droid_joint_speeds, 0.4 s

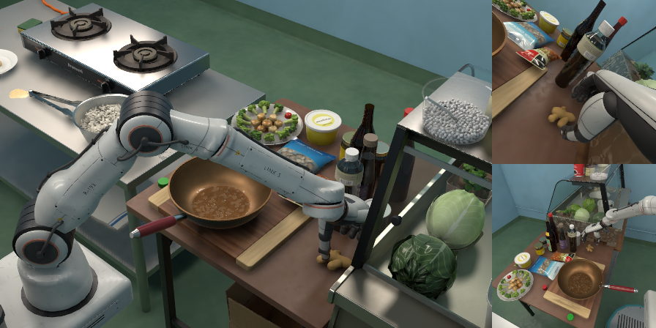R joints 46 35 91 -119 -44 107, 611 -395 81, 2 1 -100, 100 4 2, 80, tips 21 16 177, 30 117 178, 5 117 178, -18 118 173, -39 121 155. Torso joints 431. Camera -419 -940 1236, 60 50 -62, 64 -77 1

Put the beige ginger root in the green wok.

[-0.02, 0.06, 0.09, 0.13, 0.11, -0.23, 0.41, 0.000, 0.000, 0.000, 0.000, 0.000, 0.000, 0.000, 0.000, 0.000, 0.000, 0.000, 0.000, 0.000, 0.000, 0.000, 0.000]
